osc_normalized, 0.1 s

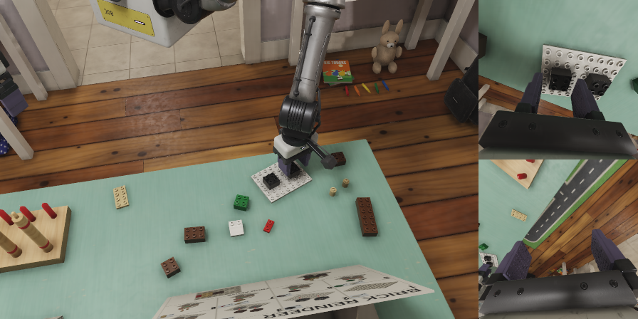R 543 94 295, 0 0 -100, 0 -100 0, 94. L 218 627 45, 1 0 -100, 89 -46 1, 46. Base. Camera 775 846 805, -51 -36 -78, -52 85 -5

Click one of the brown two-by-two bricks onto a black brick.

[0.000, 0.000, 0.000, 0.000, 0.000, 0.000, -1.00, -0.076, 0.071, 0.077, 0.003, -0.001, -0.078, 0.01, 0.000, 0.000, 0.000]
